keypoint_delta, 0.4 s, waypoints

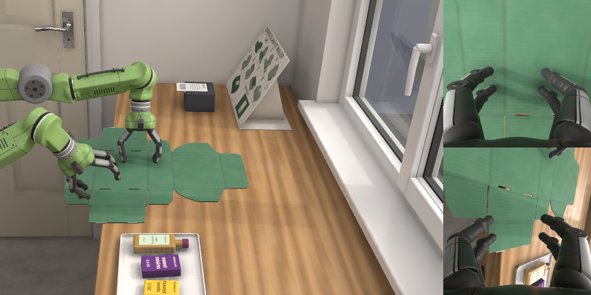R -269 872 1416, 47 80 37, 81 -56 19, 80, tips 18 -47 147, 18 48 147, -18 48 147, -18 -48 146. L -191 932 1670, 2 97 -25, -100 0 -10, 80, tips 18 48 147, 18 -48 147, -18 -46 146, -18 48 146. Base. Camera 954, 3 47 88, 100 -7 0

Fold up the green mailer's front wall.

R409527579530491509527481467t500501500i500500500m500500500r500499501 L497513498501500502501499503i500500500m500498501r500500500 B500500500
